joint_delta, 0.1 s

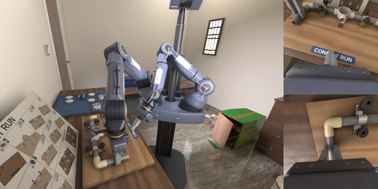R joints 6 52 11 76 -35 57 -105, 572 -205 39, 0 0 -100, -81 -59 0, 19. L joints -94 75 -43 115 -33 -24 70, 350 -202 35, 50 -46 -73, -67 -74 1, 0. Torso joints 533. Base. Camera 938 -38 478, -91 -19 -36, -22 98 4

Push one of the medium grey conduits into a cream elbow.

R500499501499501502499515 L516505519496482515504501 T499
